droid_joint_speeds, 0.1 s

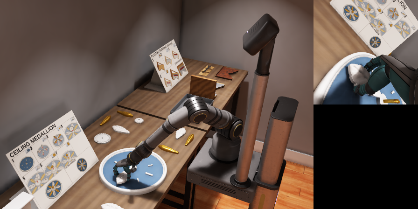R joints -67 49 -31 105 -41 7 90, 466 271 39, 0 0 -100, 100 0 0, 48, tips 13 8 105, 17 68 105, 3 68 105. Torso joints 586. Base. Camera -225 1363 1146, 38 -79 -48, -89 -45 4

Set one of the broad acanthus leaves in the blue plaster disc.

[0.00, 0.00, 0.00, 0.00, 0.00, 0.00, 0.00, 0.59, 0.000, 0.000, 0.000, 0.000, 0.000, 0.000, 0.000, 0.000, 0.000, 0.000, 0.000, 0.000, 0.00]
